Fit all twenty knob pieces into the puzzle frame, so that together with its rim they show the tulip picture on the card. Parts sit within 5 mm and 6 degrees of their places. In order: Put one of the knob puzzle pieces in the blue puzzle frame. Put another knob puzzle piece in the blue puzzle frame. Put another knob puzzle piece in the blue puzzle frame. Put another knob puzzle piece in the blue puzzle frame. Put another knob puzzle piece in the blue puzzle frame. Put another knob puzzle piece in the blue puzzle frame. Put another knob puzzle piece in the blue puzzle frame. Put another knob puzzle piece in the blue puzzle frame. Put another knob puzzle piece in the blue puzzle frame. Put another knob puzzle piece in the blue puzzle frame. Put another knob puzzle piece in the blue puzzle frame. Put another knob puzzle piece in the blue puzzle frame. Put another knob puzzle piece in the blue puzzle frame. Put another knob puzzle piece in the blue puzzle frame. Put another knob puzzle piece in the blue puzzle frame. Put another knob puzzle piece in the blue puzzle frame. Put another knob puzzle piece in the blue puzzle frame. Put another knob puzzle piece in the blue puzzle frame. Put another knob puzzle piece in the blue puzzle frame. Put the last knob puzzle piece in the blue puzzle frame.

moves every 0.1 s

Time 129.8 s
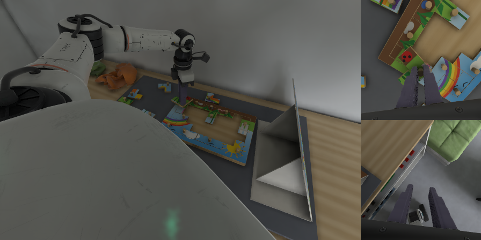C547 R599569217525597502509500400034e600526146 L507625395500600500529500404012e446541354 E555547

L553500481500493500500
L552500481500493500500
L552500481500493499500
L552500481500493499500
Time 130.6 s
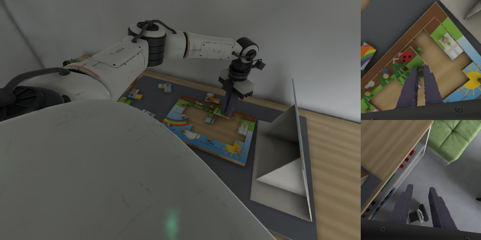C547 R599570217525597502509500400034e600527146 L553626377500600500549500413012e483544353 E555547

L528504489500496500500
L518508494
L508514498
L502518500
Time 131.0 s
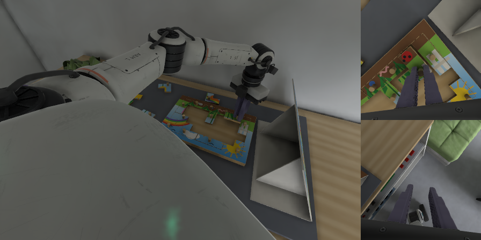C547 R599570217525597502509500400034e600527146 L562629374500600500552500415012e493546349 E555547

L500513501
hold
hold
hold
hold
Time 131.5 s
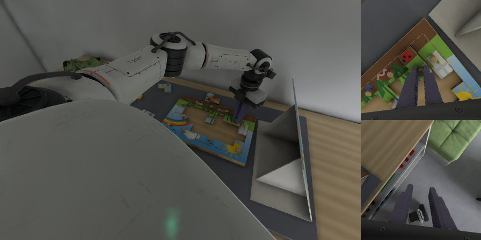C547 R599570217525597502509500400034e600527146 L562633374500600500552500414012e493548349 E555547

L500500500
L500502500500499500500
L500505500
L500506500
L500504500
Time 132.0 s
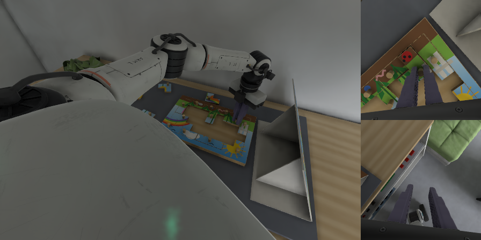C547 R599570217525597502509500400034e600527146 L562634374500600500553500415012e494549348 E555547

L501503500
L501502500
L501502500
hold
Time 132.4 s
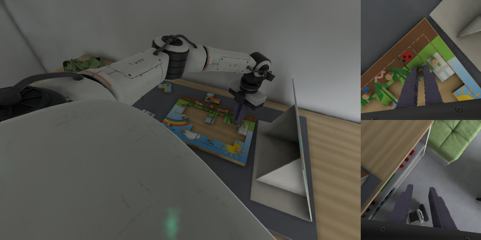C547 R599570217525597502509500400034e600527146 L562635374500600500553500415012e494549348 E555547

hold
hold
L500499501500500500510
L500500501500500500509
L500500500
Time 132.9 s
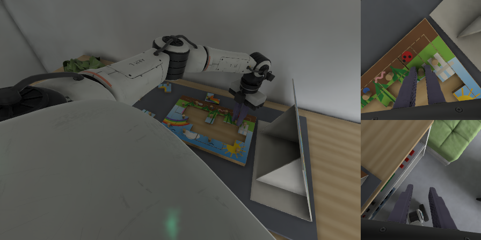C547 R599570217525597502509500400034e600527146 L562636374500600500552500415022e495549348 E555547

hold
L500495500
L500486500
L495482499500499500500
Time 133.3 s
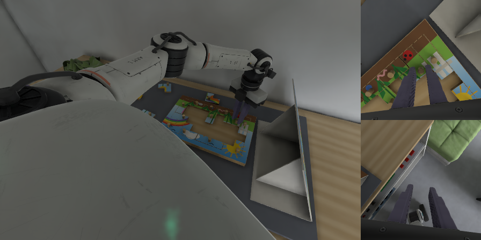C547 R599570217525597502509500400034e600527146 L562632374500600500553500415021e494548348 E555547

L487484499500497500500
L474489498500494500513
L460492496500490500500
L449494495500487500500e447489513
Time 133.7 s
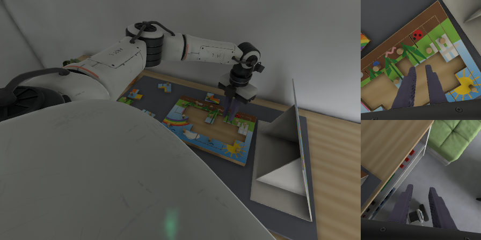C547 R599570217525597502509500400034e600527146 L548627373500600501562501422021e480544354 E555547

L443498495499486500500
L440500494499485500500
L439501494499485501500
L439501494499485501500
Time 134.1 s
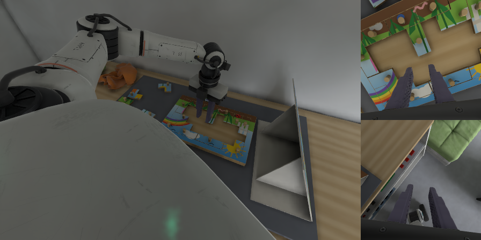C547 R600569217525597502509500400034e600527146 L522626371500600501578500438034e454541355 E555547

L440500493499485501500
L440500494499485501500
L439500494499485500500
L439501494499485500500
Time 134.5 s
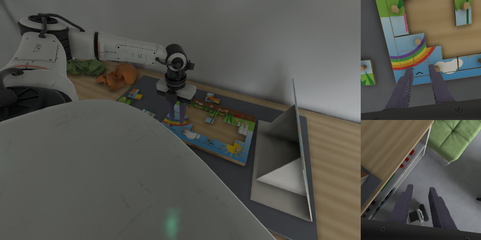C547 R600569217525597502509500400034e600527146 L495626368501600501591499458034e428539348 E555547

L440500495499485501500
L440500494499485501500
L440500494500485501500e457494464
L440500494500486501500e463496462
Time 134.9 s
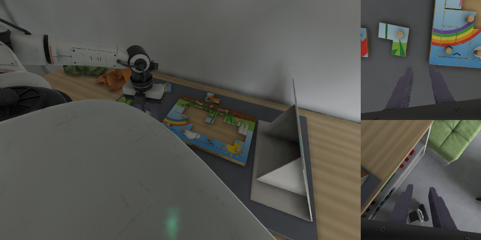C547 R599569217525597502509500400034e600526146 L468626366500600501598500480034e407535334 E555547

L441500494499486500500e466494459
L440501494499485500500e471492459
L440501494500485501500e476493460
L440500494500485501500e479494459
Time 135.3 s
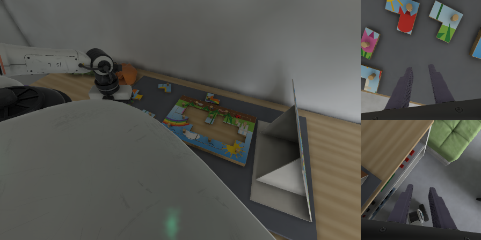C547 R599570217525597502509500400034e600527146 L441627363500600500600500503034e394533315 E555547

L440500494500485500500e483494460
L444503495500486500500e488496467
L450507495500488501500e493498477
L461511497500491501500e496502486
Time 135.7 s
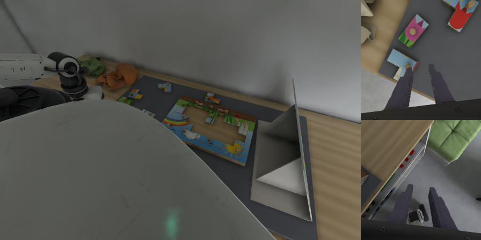C547 R600569217525597502509500400034e600527146 L418629361500600500597500523034e388531300 E555547

L474513497500494501500
L486511499500496501500
hold
L499501500500500500500
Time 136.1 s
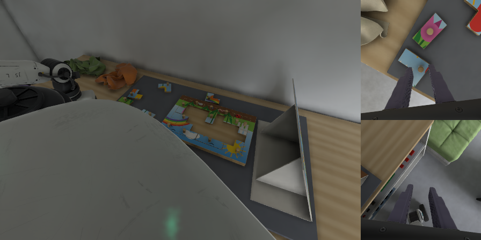C547 R599569217525597502509500400034e600527146 L412632361500600500596500527034e387532298 E555547

hold
hold
L500507500
L500513500500500500493
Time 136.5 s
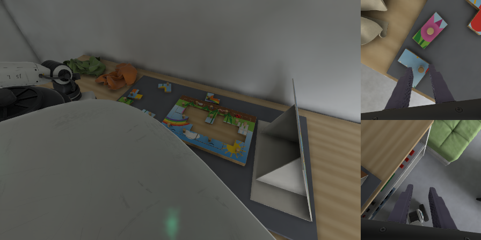C547 R599569217525597502509500400034e600527146 L412634361500600500596500527034e387532298 E555547

L500512501
L500508500
L500505500
hold
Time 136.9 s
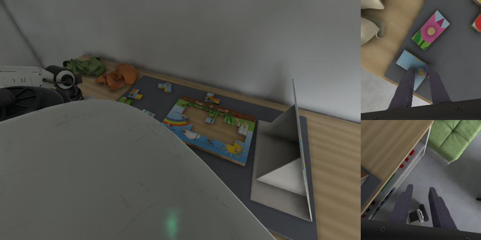C547 R599569217525597502509500400034e600527146 L412638361500600500596500527027e388533300 E555547

hold
L500499500500500500473
hold
hold
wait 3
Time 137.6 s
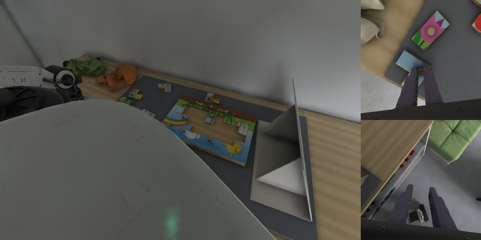C547 R599569217525597502509500400034e600527146 L412637361500600500596500527012e388533300 E555547

L500490500
L502479500500501500500e498495492
L509476499500506500500
L520478499500512500500
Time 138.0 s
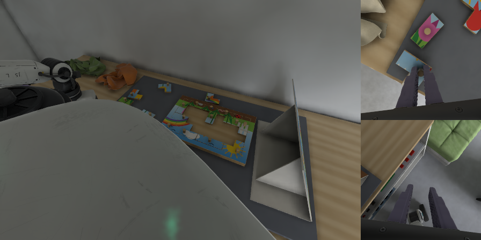C547 R600570217525597502509500400034e600527146 L414631361500600501597500523012e387531298 E555547

L534485499499521500500
L548491500499530500500e506501521
L557496500500536500500e509503528
L561499500500538500500e513504535
